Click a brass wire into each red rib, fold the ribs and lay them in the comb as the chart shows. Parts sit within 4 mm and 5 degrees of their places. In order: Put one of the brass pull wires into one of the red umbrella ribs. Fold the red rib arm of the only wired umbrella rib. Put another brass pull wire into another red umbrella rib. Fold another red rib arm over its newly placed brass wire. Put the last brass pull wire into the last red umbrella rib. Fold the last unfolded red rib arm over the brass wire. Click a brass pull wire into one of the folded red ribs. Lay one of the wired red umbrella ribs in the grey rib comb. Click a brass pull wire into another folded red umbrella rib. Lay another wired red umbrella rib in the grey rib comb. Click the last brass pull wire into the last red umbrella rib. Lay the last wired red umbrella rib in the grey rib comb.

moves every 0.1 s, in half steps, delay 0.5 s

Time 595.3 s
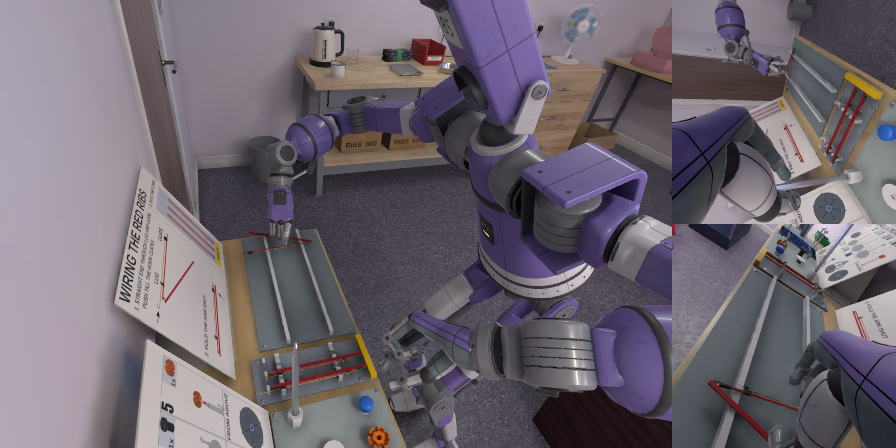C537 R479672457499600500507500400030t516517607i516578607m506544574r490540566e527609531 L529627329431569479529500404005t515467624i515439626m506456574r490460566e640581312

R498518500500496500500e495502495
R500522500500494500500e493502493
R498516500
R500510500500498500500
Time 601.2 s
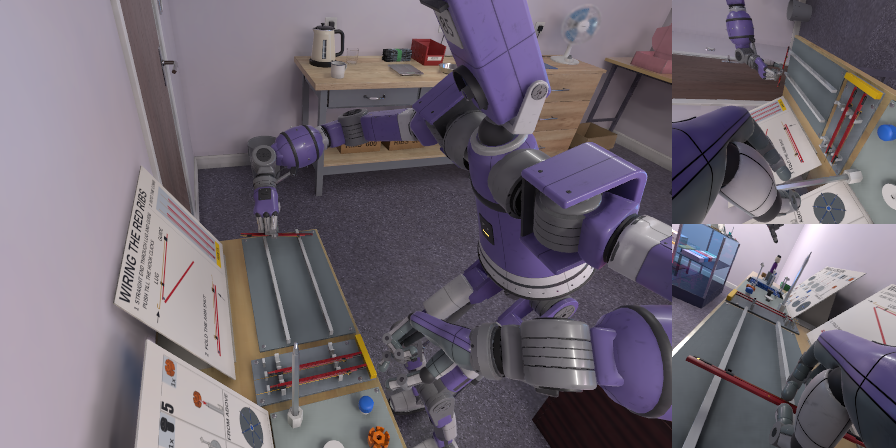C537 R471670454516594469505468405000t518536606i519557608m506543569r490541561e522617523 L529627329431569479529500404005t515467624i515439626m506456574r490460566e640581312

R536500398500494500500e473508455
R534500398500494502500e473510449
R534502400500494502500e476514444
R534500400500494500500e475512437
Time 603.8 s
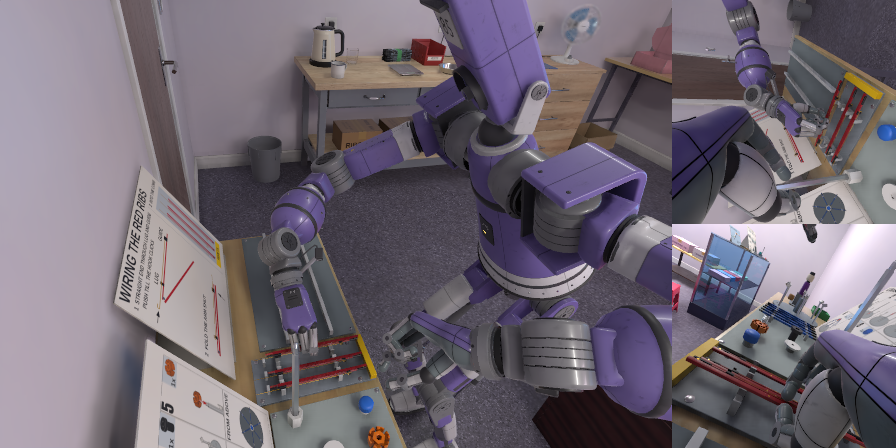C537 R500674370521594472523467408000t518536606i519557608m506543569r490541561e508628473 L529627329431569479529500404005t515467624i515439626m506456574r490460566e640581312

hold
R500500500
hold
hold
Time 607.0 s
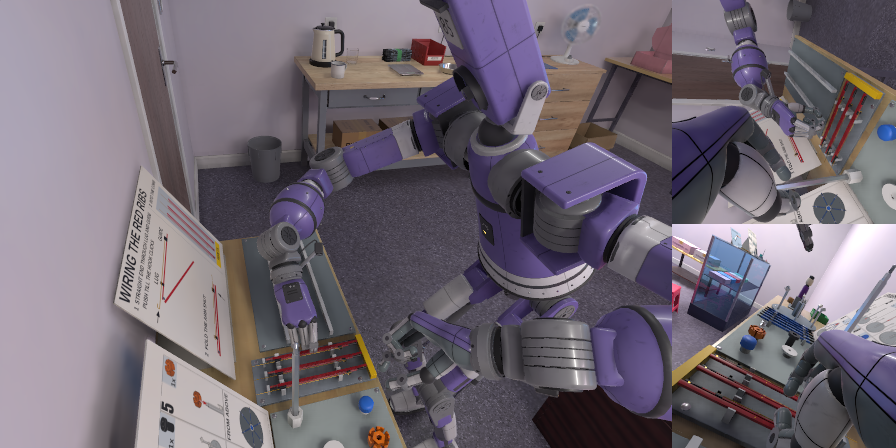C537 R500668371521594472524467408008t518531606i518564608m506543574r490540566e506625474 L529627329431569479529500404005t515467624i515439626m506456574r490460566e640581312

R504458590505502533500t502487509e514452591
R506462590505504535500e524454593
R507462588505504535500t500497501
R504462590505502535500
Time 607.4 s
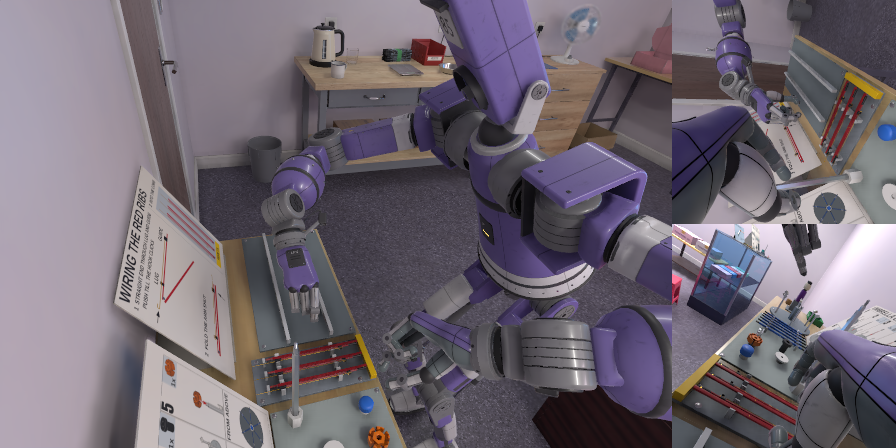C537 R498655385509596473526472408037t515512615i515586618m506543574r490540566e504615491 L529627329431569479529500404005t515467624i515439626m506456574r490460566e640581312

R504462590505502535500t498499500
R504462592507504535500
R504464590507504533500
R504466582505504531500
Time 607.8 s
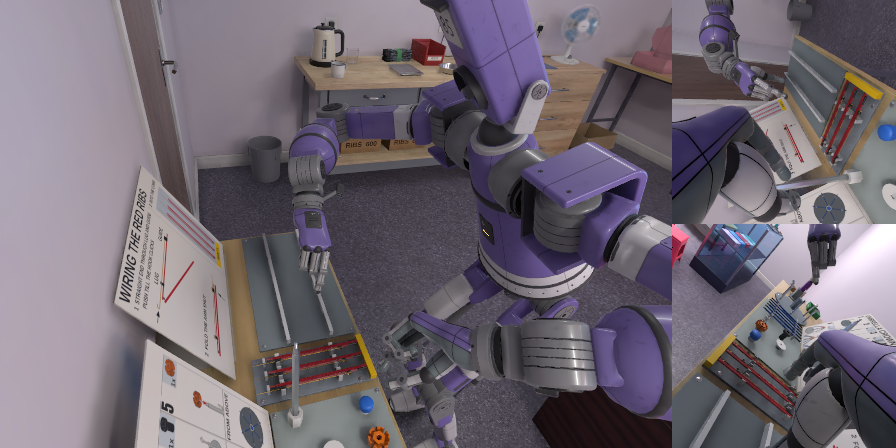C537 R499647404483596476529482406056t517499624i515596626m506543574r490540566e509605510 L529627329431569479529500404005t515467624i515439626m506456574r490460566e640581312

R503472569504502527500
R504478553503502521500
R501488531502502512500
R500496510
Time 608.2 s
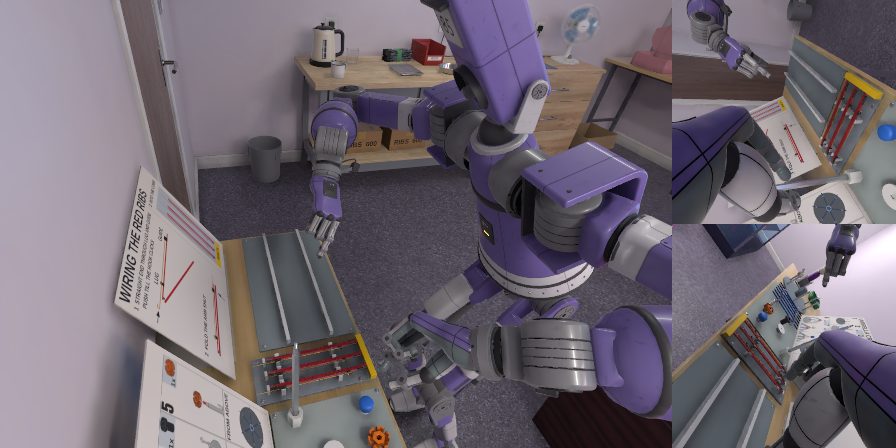C537 R499638423459589481530493405056t515498625i515596626m506543574r490540566e520598527 L529627329431569479529500404005t515467624i515439626m506456574r490460566e640581312

hold
hold
hold
hold
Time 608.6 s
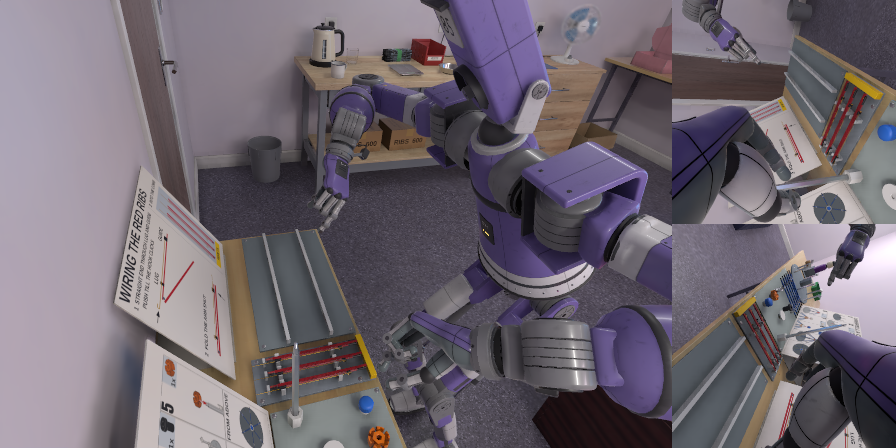C537 R499633434445582483529499404056t515498624i515596626m506543574r490540566e531594537 L529627329431569479529500404005t515467624i515439626m506456574r490460566e640581312

hold
hold
hold
hold
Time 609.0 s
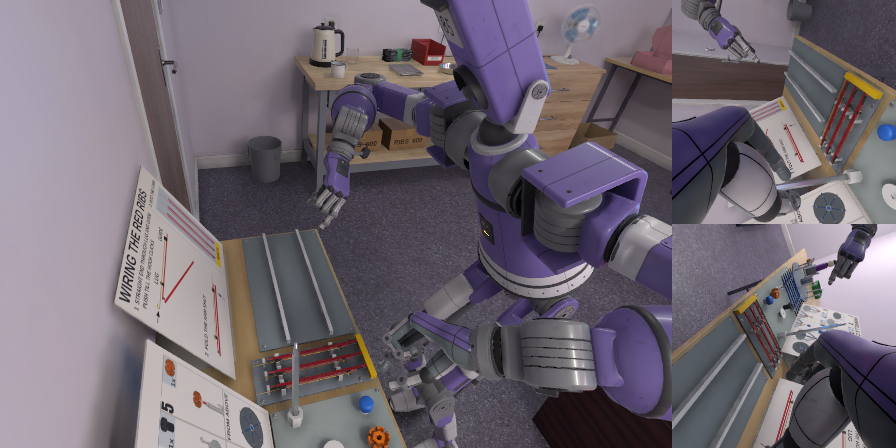C537 R499633434445582483529500404056t515498624i515596626m506543574r490540566e531594537 L529627329431569479529500404005t515467624i515439626m506456574r490460566e640581312

hold
hold
hold
hold
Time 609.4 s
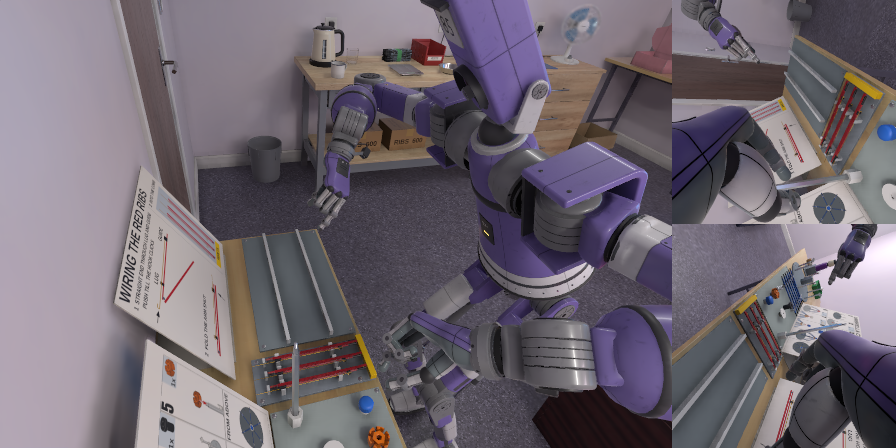C537 R499633434445582483529500404056t515498624i515596626m506543574r490540566e531594537 L529627329431569479529500404005t515467624i515439626m506456574r490460566e640581312

hold
hold
hold
hold
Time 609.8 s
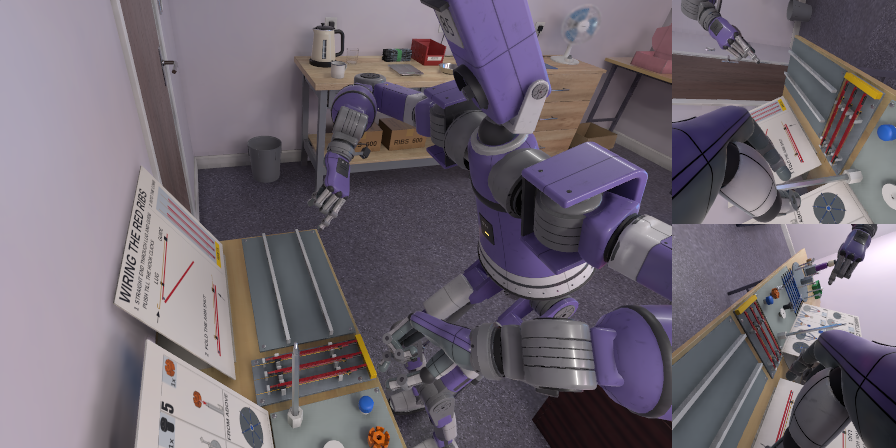C537 R499633434445582483529500404056t515498624i515596626m506543574r490540566e531594537 L529627329431569479529500404005t515467624i515439626m506456574r490460566e640581312

done
